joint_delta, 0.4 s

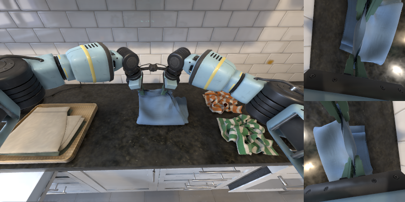R joints 102 18 -79 71 79 -79 -39, 620 -61 1049, 25 21 -94, 97 0 26, 7. L joints 116 17 -102 71 97 -66 -38, 616 51 1051, 25 -21 -95, -97 1 -26, 7. Torso joints 482. Base. Head 0 42. Camera 142 0 1411, 74 0 -67, 0 -100 0

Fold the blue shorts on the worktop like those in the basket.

R471446487360452596413497 L442444496355462567418497 T501 B500500500
